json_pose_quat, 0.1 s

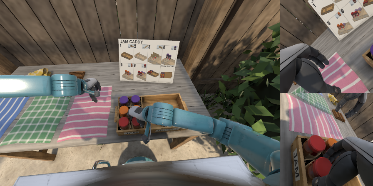R 326 -5 898, -1 0 -100, 72 70 0, 50, tips 16 13 125, 21 78 126, 4 78 125. L 467 197 958, 2 0 -100, -100 2 -2, 61, tips 15 -9 125, 21 -84 126, 4 -85 125. Base. Camera 128 -6 1396, 60 -5 -80, -8 -100 0
{"right": {"position": [0.326, -0.005, 0.898], "rotation": [0.002, -0.389, -0.921, 0.001], "gripper": 0.050, "thumb": [0.016, 0.013, 0.125], "index": [0.021, 0.078, 0.126], "middle": [0.004, 0.078, 0.125]}, "left": {"position": [0.467, 0.197, 0.958], "rotation": [0.005, -0.701, 0.713, -0.007], "gripper": 0.061, "thumb": [0.015, -0.009, 0.125], "index": [0.021, -0.084, 0.126], "middle": [0.004, -0.085, 0.125]}, "base": [0.000, 0.000, 0.000]}

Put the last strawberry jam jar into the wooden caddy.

{"right": {"gripper": 0.063, "thumb": [0.016, 0.007, 0.125], "index": [0.021, 0.085, 0.126], "middle": [0.004, 0.085, 0.125]}}
